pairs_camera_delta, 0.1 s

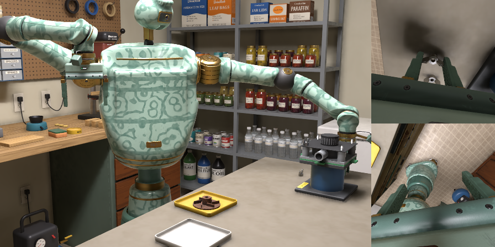R -313 -67 1296, 0 98 18, -98 4 -21, 110. L 619 184 1611, 1 98 17, -59 15 -79, 39. Base. Camera 493, 0 -98 -18

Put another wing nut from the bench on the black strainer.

R: position x=+0 y=+0 z=+0 | L: position x=-1 y=-37 z=-9 rotation rx=+0.0 ry=-0.6 rz=+0.5 grip=-6 | base forward=+0 left=+0 turn_left=+0.0
